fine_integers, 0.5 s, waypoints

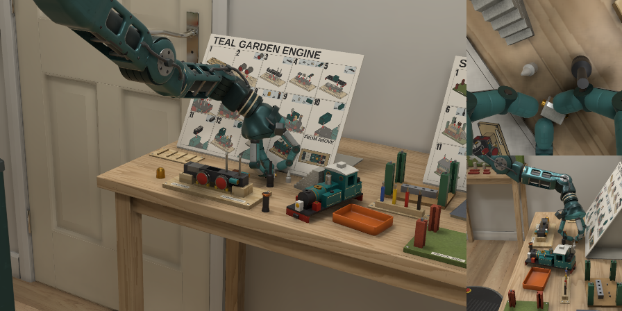R 666 -6 814, 17 -22 -96, -57 77 -28, 19, tips 0 -15 134, 16 9 137, -16 9 137. Base. Camera -600 -1058 1433, 69 64 -33, 69 -73 2
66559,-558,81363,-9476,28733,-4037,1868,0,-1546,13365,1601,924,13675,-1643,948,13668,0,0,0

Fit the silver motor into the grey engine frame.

66572,-402,88137,-9500,28803,-3934,368,0,-1597,13409,858,457,13224,-924,538,13244,18,1,0
